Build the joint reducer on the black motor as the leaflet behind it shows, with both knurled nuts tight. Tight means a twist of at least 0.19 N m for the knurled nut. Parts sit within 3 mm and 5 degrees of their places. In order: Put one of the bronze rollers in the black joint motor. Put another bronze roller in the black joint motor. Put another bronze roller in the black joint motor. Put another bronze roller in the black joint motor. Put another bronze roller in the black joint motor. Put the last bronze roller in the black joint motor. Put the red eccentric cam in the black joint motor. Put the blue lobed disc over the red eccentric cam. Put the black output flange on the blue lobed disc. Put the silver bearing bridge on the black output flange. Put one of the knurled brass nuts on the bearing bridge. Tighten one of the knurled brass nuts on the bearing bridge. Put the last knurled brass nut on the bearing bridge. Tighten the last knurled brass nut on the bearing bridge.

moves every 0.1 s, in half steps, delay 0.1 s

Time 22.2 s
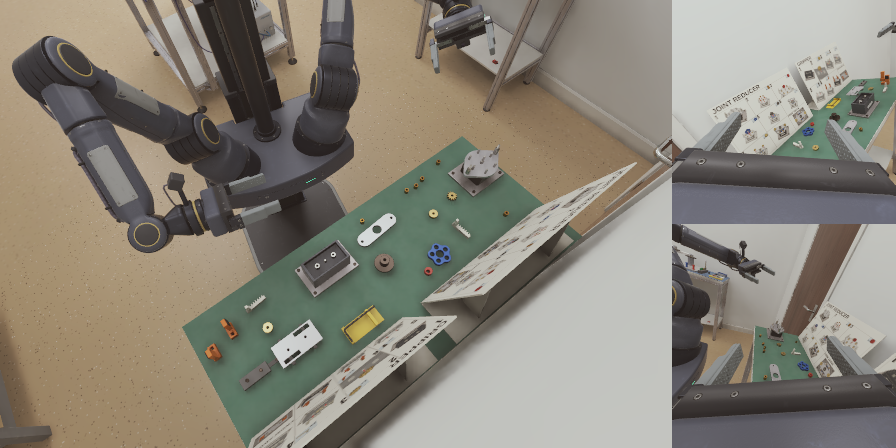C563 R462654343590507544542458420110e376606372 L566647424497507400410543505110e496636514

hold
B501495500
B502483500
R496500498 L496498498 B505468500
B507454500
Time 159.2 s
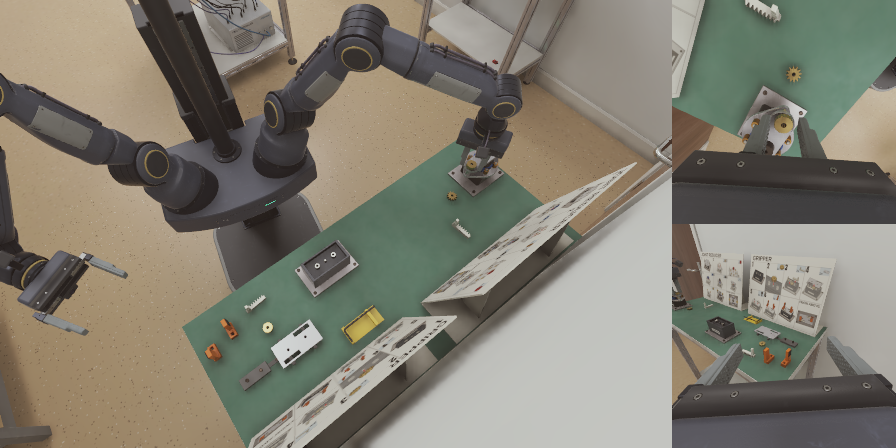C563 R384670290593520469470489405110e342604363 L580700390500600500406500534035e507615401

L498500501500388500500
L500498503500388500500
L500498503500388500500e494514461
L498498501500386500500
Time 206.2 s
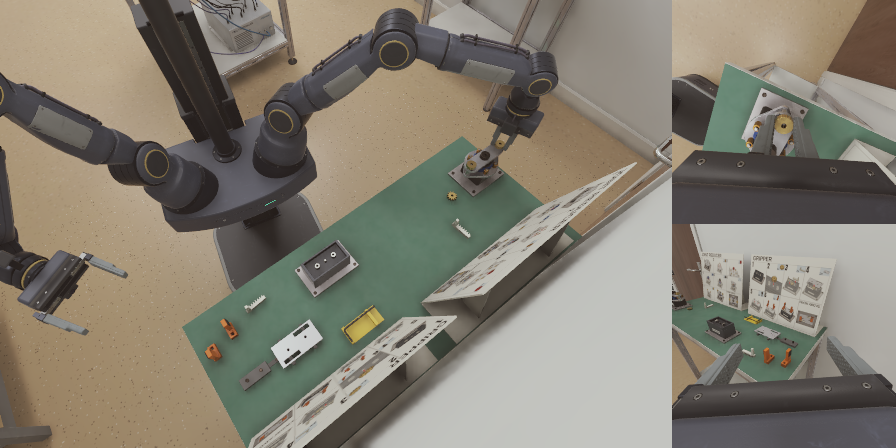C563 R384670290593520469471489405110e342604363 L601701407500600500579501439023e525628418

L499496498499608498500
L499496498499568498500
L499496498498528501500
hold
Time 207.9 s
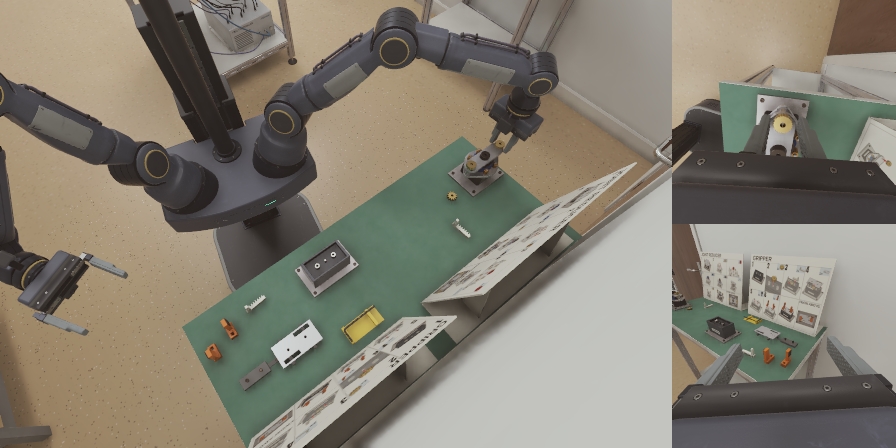C563 R384670290593520469470489405110e342604363 L601701406500600500572500430035e525628419

L498498501500386500500
L497498500500386500500
L498498501500388500500
L498498501500388500500
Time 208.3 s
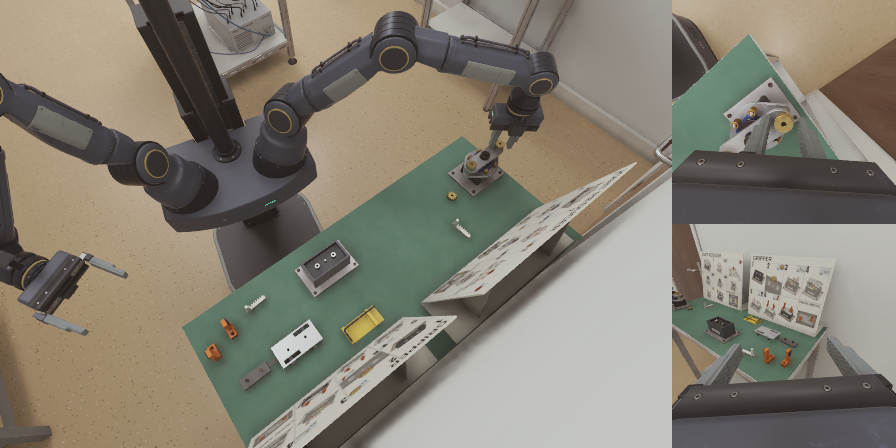C563 R384670290593520469470489405110e342604363 L601701406500600500600500504035e524627415

L498498501500388500500
L497498503500386500500
L498498501500388500500
L498498501500388500500
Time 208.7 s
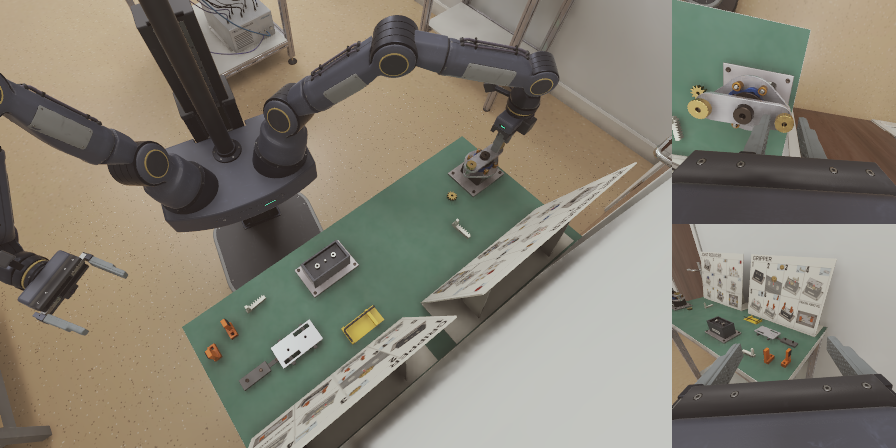C563 R384670290593520469470489405110e342604363 L601701407500600500566500575035e524628412

L497498500500386500500
L497498500500388500500
L498498501500390500500
L498498501500386500500
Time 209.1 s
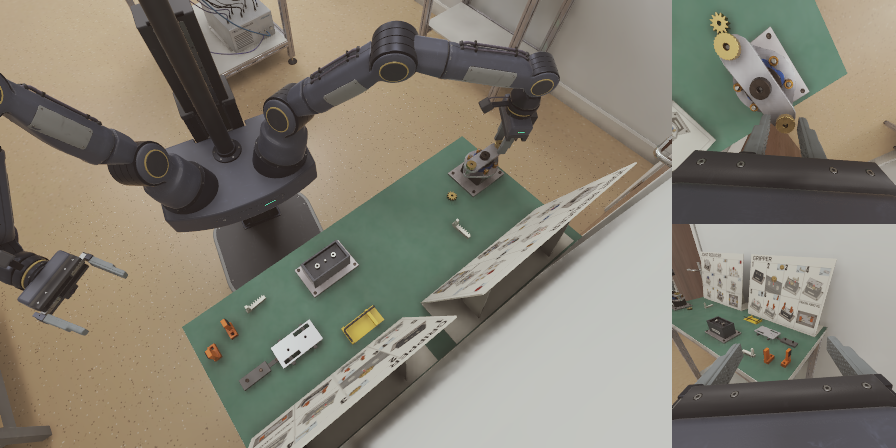C563 R384670290593520469470489405110e342604363 L601701406500600500491500600035e524628409

L498498501500386500500
L498498501500388500500e500510477
L497498503500388500500
L498498501499386498500
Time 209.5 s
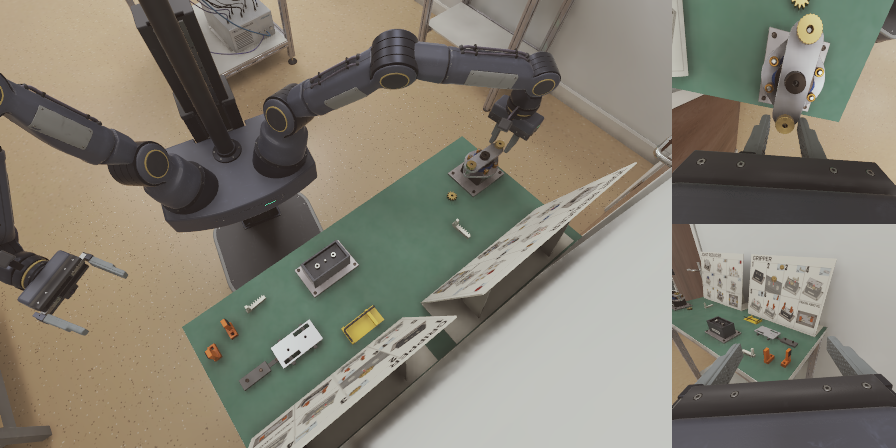C563 R384670290593520469470489405110e342604363 L601701406500600500422499562035e524629405

L498498501499388498500
L498500501500388500500
L498500501500388500500
L498498501500388500500
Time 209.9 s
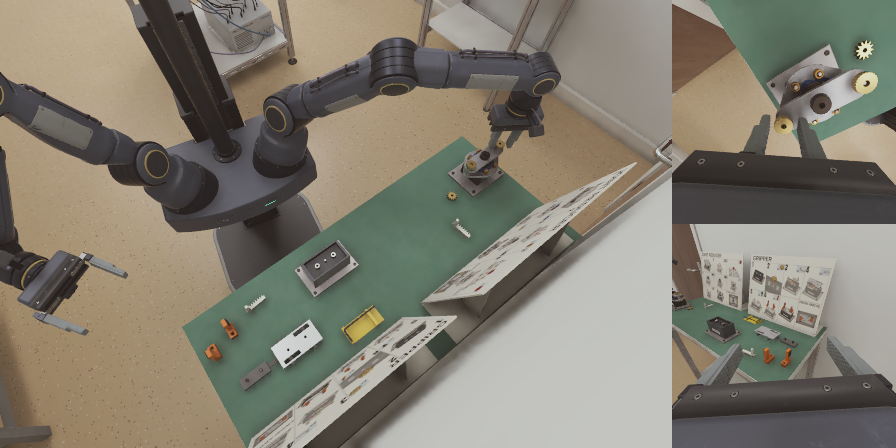C563 R384670290593520469470489405110e342604363 L601701406500600500401500487035e523631401

L498498501500386500500
L498498501500386500500
L498498501500388500500e502514477
L498498501500386500500
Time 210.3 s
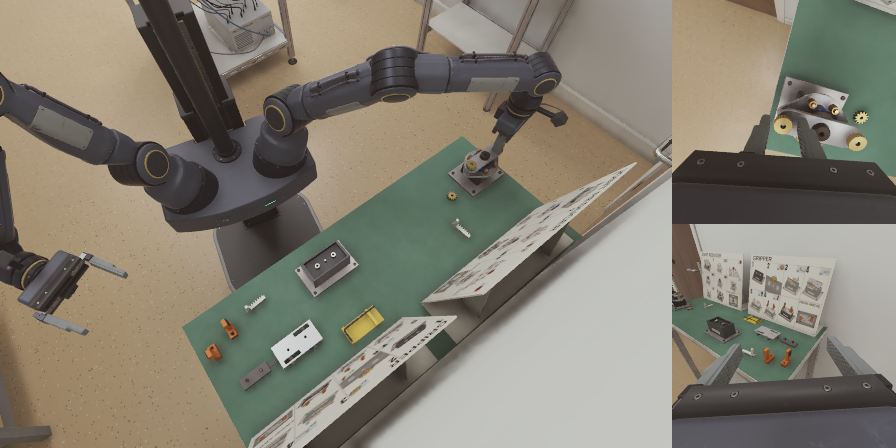C563 R384670290593520469470489405110e342604363 L601701406500600500442500419035e524633398

L498498501500396500500
L497498503500432500500
L498498501500472500500
hold
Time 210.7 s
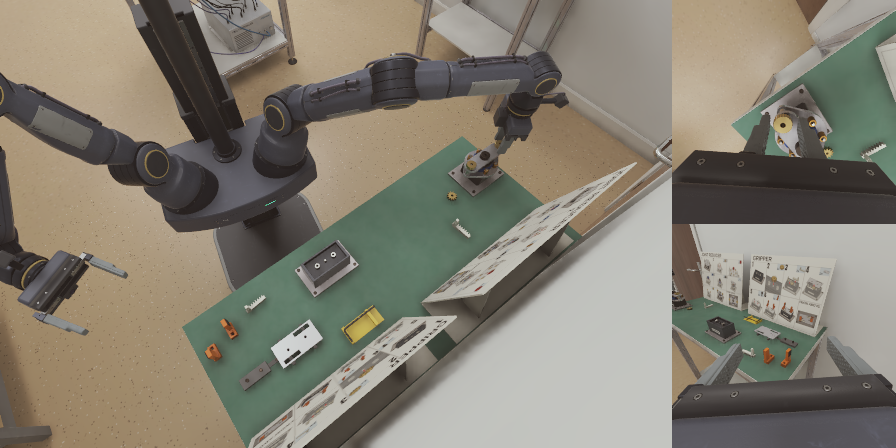C563 R384670290593520469470489405110e342604363 L601701406500600500498500400035e524635395

L498498501500500500465
hold
hold
hold
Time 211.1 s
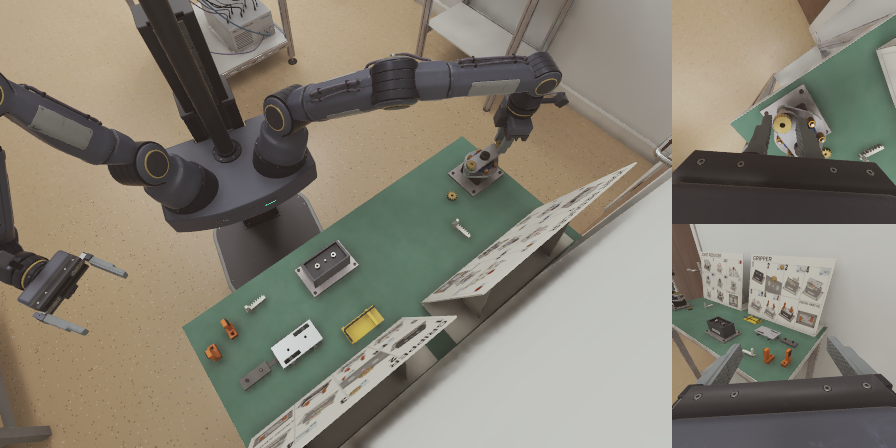C563 R384670290593520469470489405110e342604363 L601701407499600500499500400025e524635395

L499498498
hold
L499498498499508498500
L499498498499546498500
L499498498499588498500
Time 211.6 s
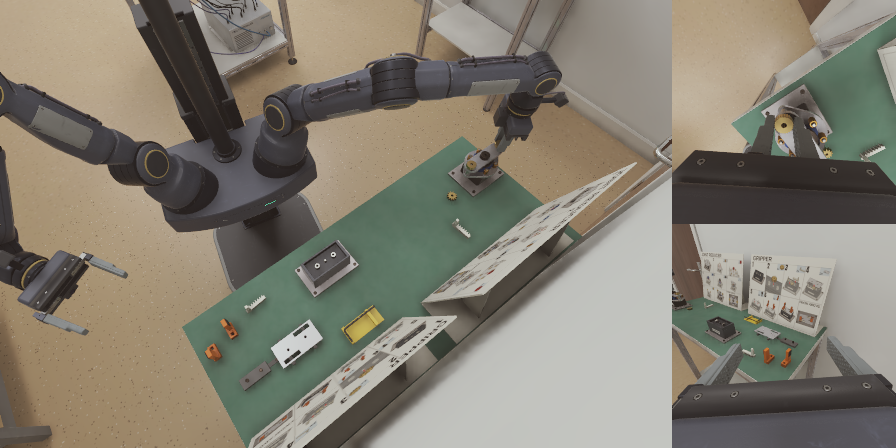C563 R384670290593520469471489405110e342604363 L601701407500600500497500400023e524635395

L499498498500608500500
L499498498500612500500
L499498498499614498500
L499498498497616500500
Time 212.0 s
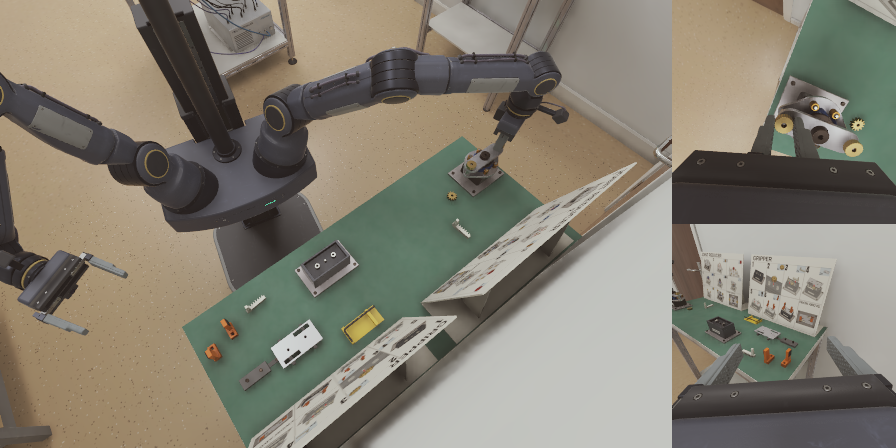C563 R384670290593520469471489405110e342604363 L601701407500600501435500424023e524633398

L499498498497614500500e500494513
L499498498498614501500
L499498498500616500500
L499498498498618501500
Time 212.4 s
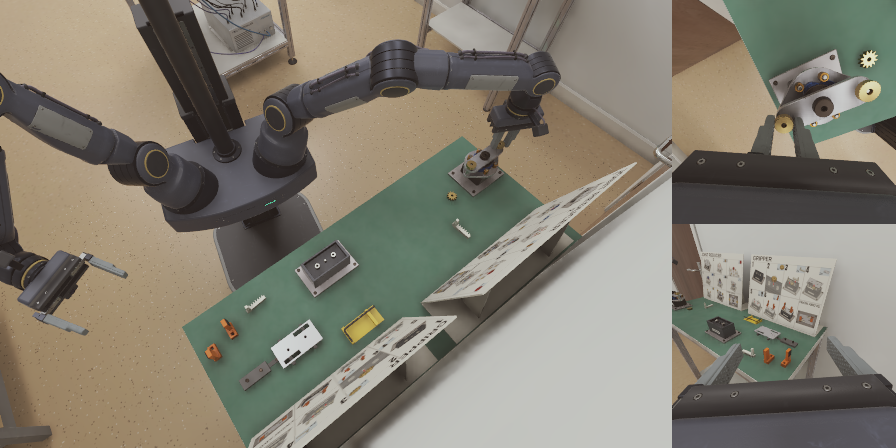C563 R384670290593520469470489405110e342604363 L601701407500600501400500495023e523631401

L499498498498616501500
L499498498498616501500
L499498498498616501500
L499498498498614501500
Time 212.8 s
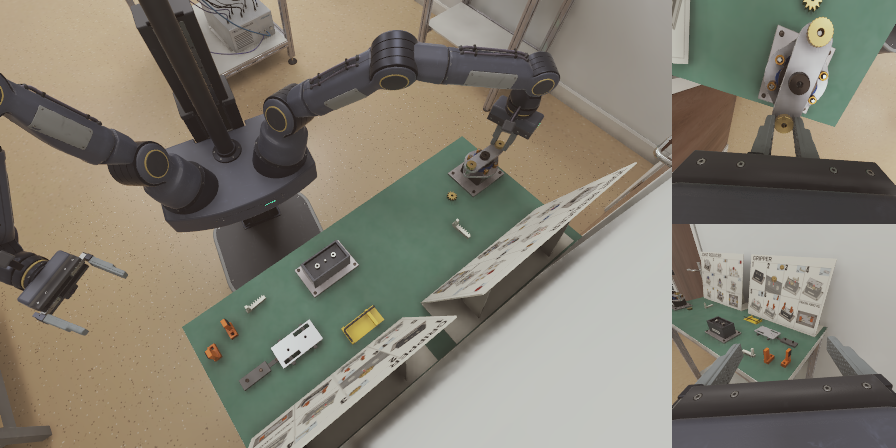C563 R384670290593520469471489405110e342604363 L601701407500600500428500569023e524629405

L499498498500614500500
L499498498499616498500
L499498498500616500500
L499498498500616500500
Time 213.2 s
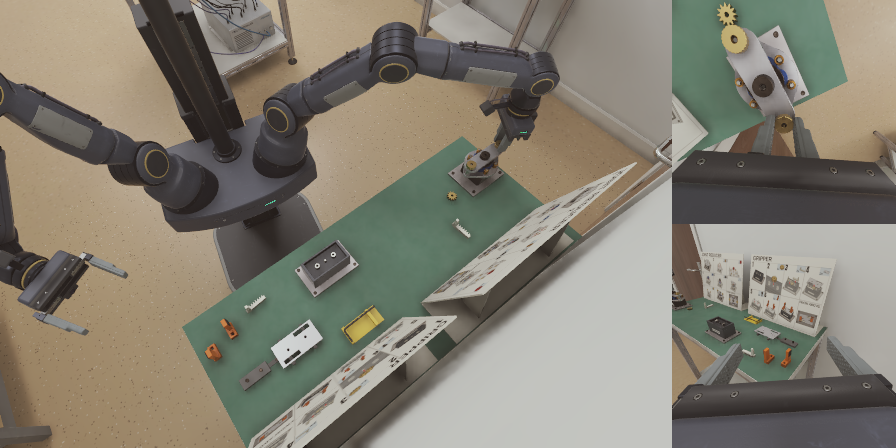C563 R384670290593520469471489405110e342604363 L601701407500600500500500600023e524628409

L499498498498616501500
L499498498498616501500
L499498498497614500500
L499498498497616500500
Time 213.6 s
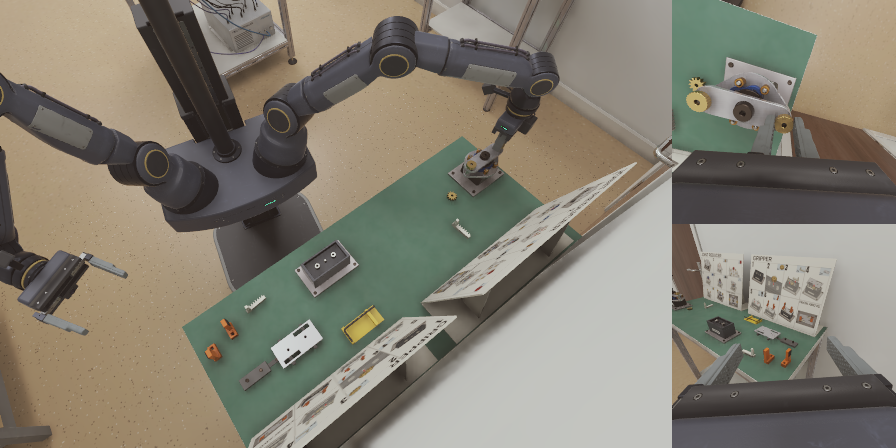C563 R384670290593520469471489405110e342604363 L601701407500600501572500569023e524628412

L499498498497616500500
L499496498498614501500e502502509
L499496498498618501500
L499496498498616501500
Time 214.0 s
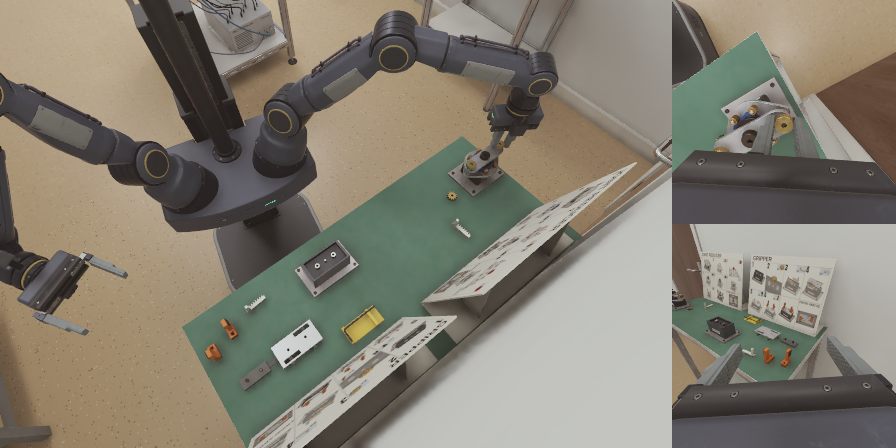C563 R384670290593520469471489405110e342604363 L601701407500600500600500495023e524628416

L499496498498612501500
L499496498499616498500
L499496498499616498500
L499496498500606500500
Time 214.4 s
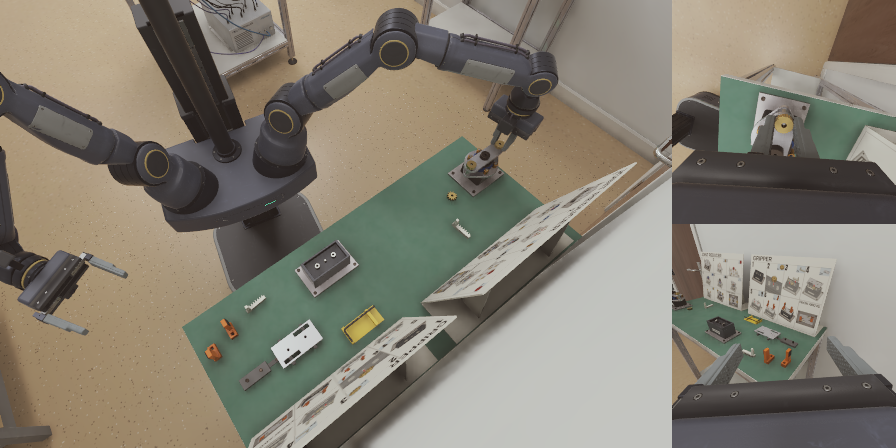C563 R384670290593520469471489405110e342604363 L601701407500600500564500424023e525628419

L499496498500568500500
L499496498497530500500
hold
hold
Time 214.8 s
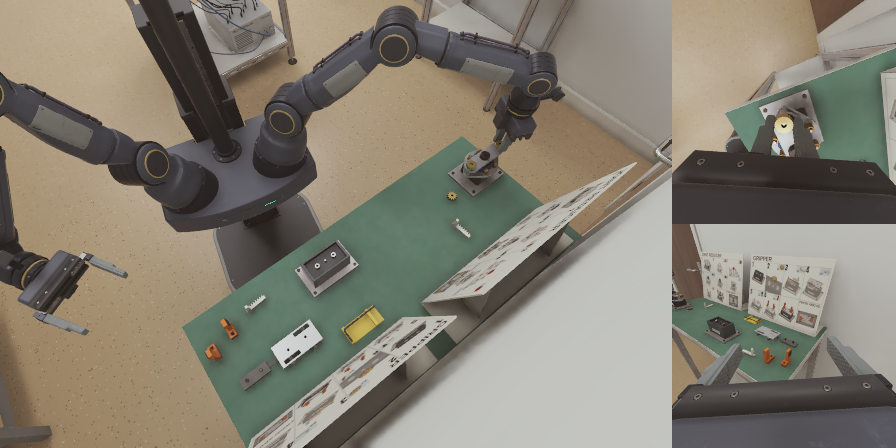C563 R384670290593520469471489405110e342604363 L601701407500600500520500402023e525628421

L499496498500500500512
hold
hold
hold
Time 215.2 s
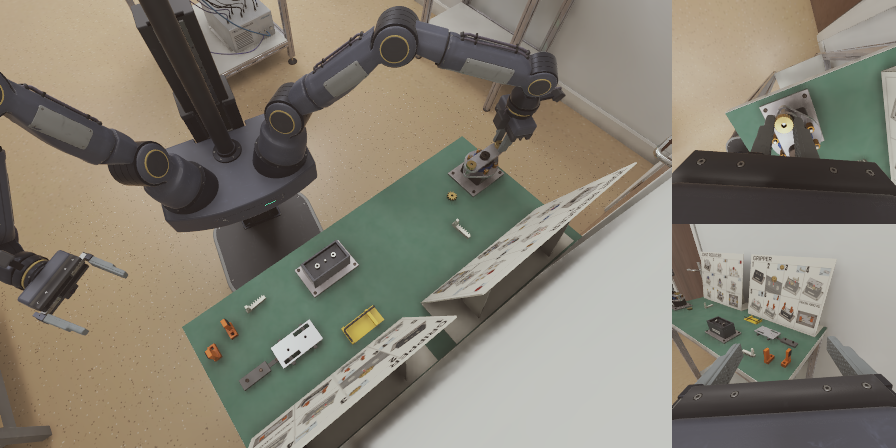C563 R384670290593520469470489405110e342604363 L601701407500600501519501402025e525628420

hold
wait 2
L498500501
L498502501499492498500
L498502501499454498500
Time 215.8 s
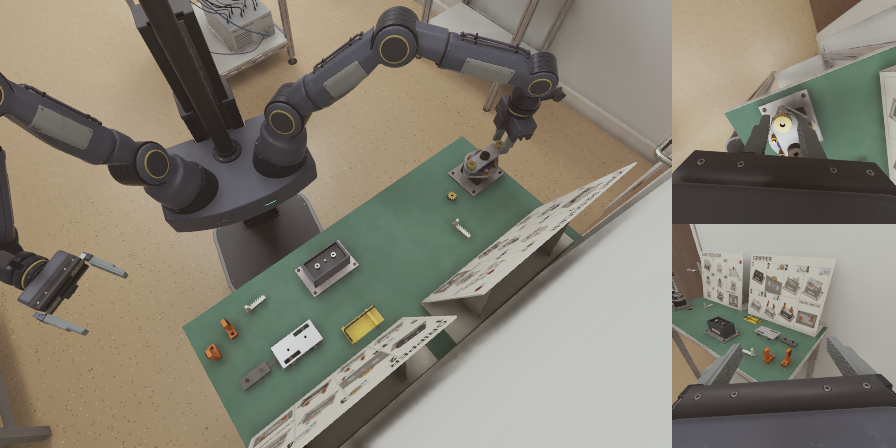C563 R384670290593520469470489405110e342604363 L601701406500600500519500402035e525628420

L497500503500414500500
L497500500500390500500
L498498501500384500500
L498498501500384500500
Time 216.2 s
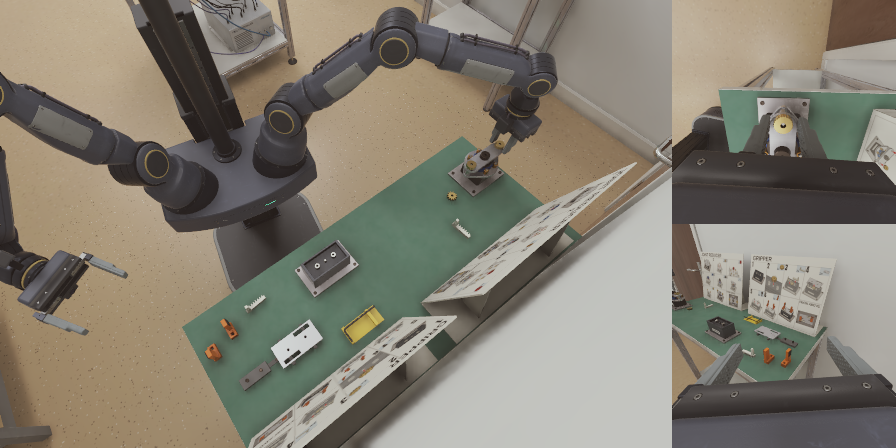C563 R384670290593520469470489405110e342604363 L601701406500600500564500424035e525628419

L497498503500384500500
L497498500500386500500
L498498501500386500500
L498498501500384500500
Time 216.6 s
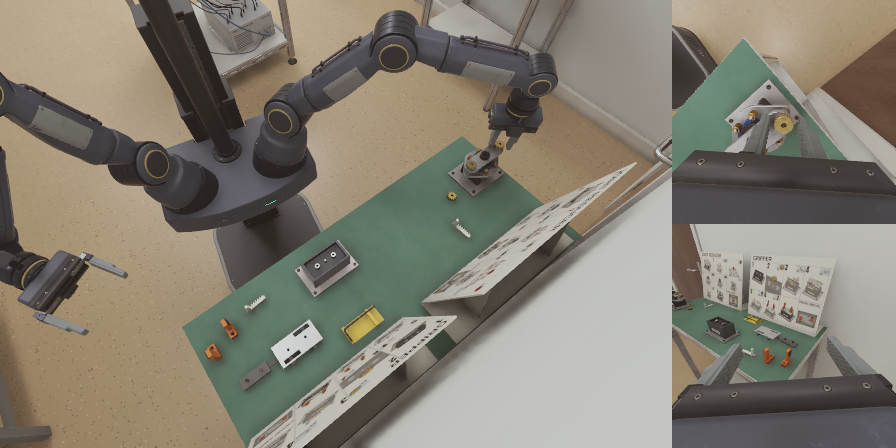C563 R384670290593520469470489405110e342604363 L601701406500600500600500496035e524628416

L498498501500384500500
L498498501500384500500e498504476
L498498501500384500500
L497498500500384500500
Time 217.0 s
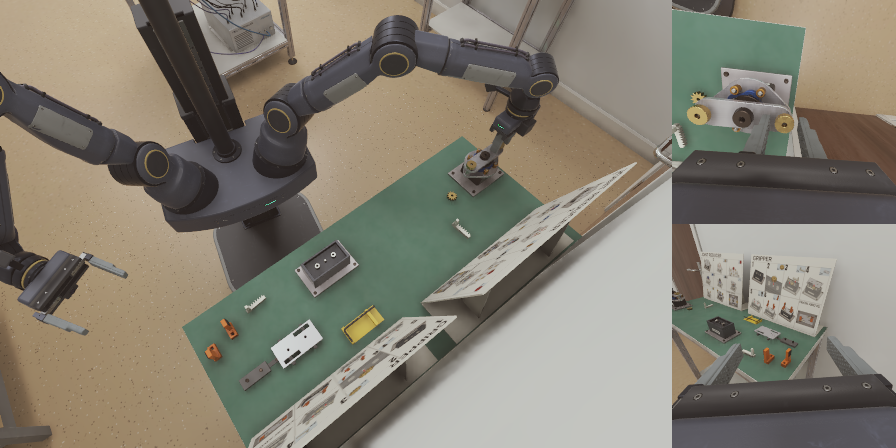C563 R384670290593520469470489405110e342604363 L601701407500600500570500571035e524628412

L498498501499386498500
L498498501499386498500
L498498501500384500500
L498498501500386500500
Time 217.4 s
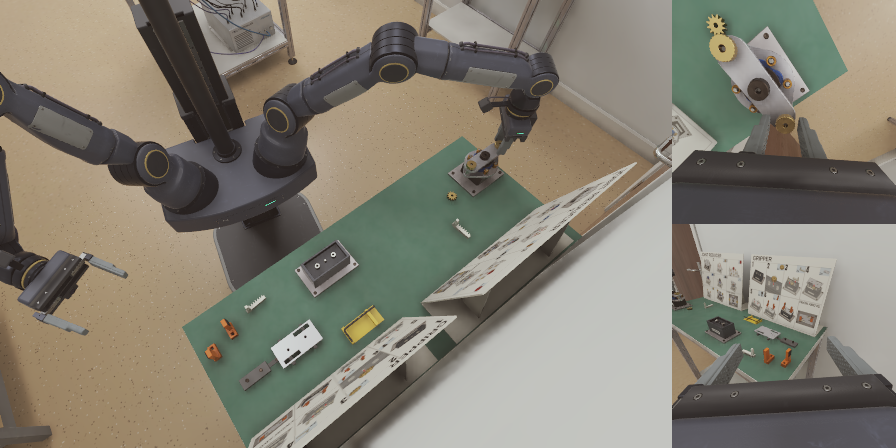C563 R384670290593520469470489405110e342604363 L601701406500600500495500600035e524628408

L498498501500384500500
L497498503500386500500
L498498501500384500500
L498500501500384500500
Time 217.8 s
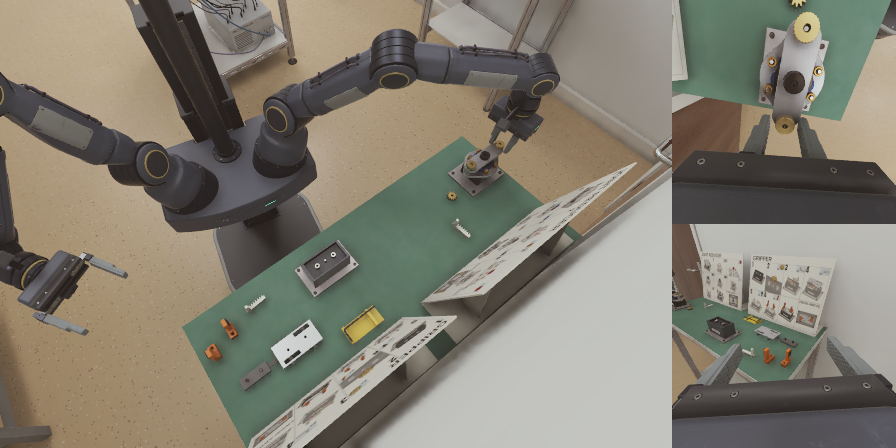C563 R384670290593520469470489405110e342604363 L601701406500600500424500565035e524630405

L498500501500386500500
L498498501499384498500e500508477
L498496501499392498500
L498498501500430500500
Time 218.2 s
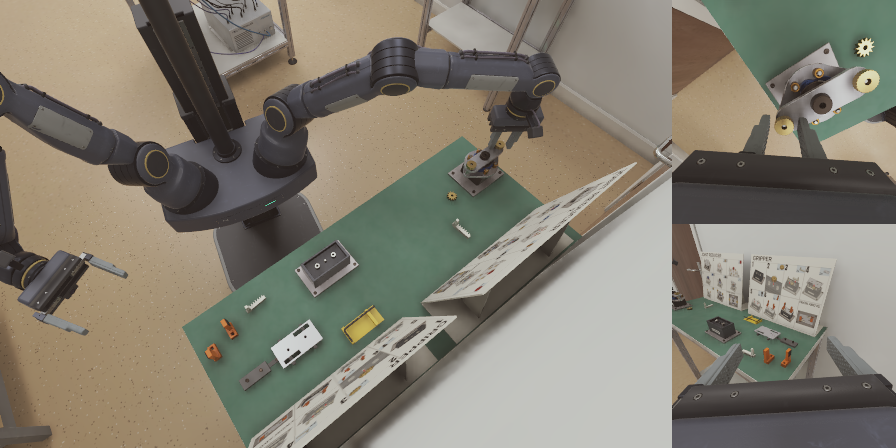C563 R384670290593520469470489405110e342604363 L601701406500600500401500488035e524631401

hold
hold
L497498503500500500465
hold
hold
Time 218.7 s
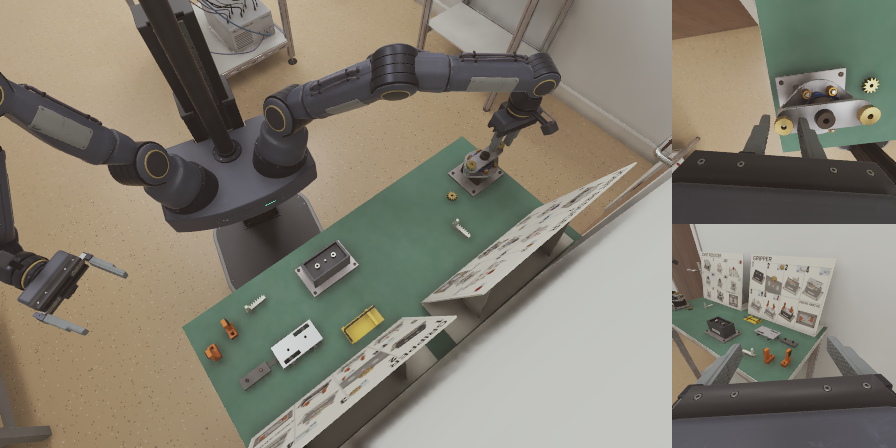C563 R384670290593520469470489405110e342604363 L601701406500600500409500458035e524632399

hold
hold
hold
L498498501500508500500
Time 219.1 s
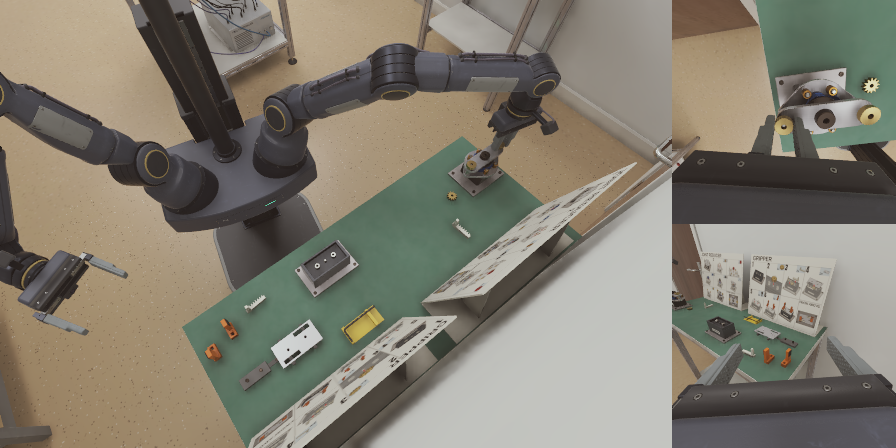C563 R384670290593520469470489405110e342604363 L601701406500600500409500458023e524632399

L498498501500546500500
L498498501500588500500
L498498501500610500500
L498498501500614500500
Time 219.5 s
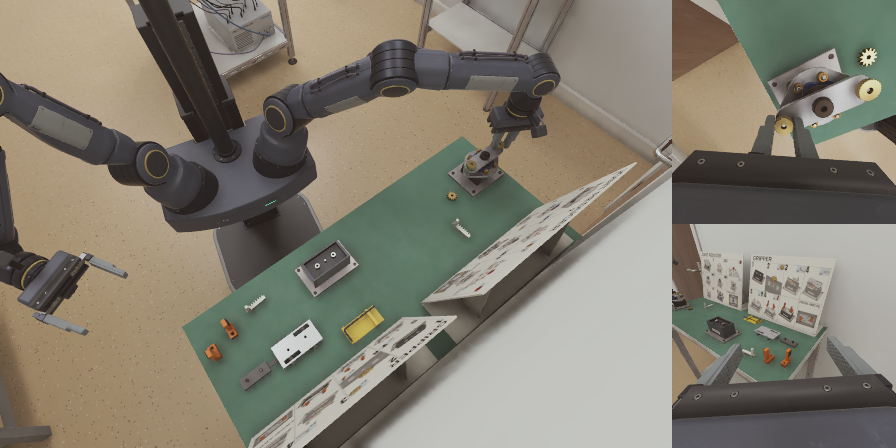C563 R384670290593520469470489405110e342604363 L601701406500600500400500498023e524631401

L498498501500614500500
L498498501500616500500
L500498500500614500500
L500498500498616501500
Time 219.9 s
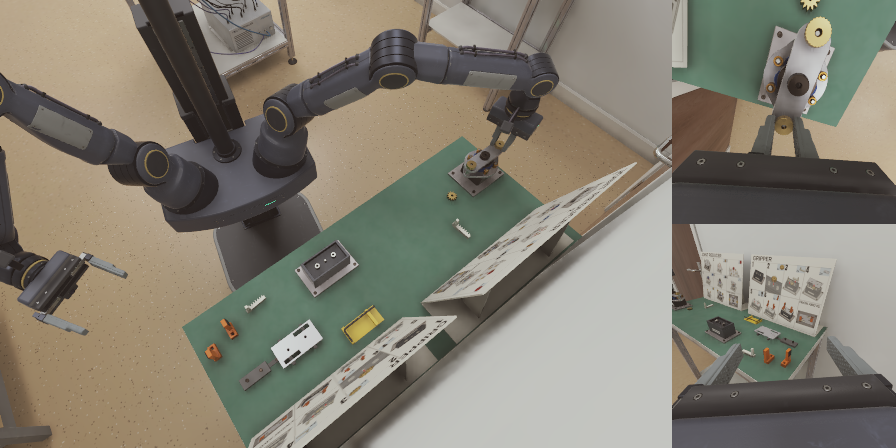C563 R384670290593520469471489405110e342604363 L600701407500600500430500571023e523629405

L500498500498616501500
L500498500500614500500e502498512
L502498499499614498500
L502498499499616498500
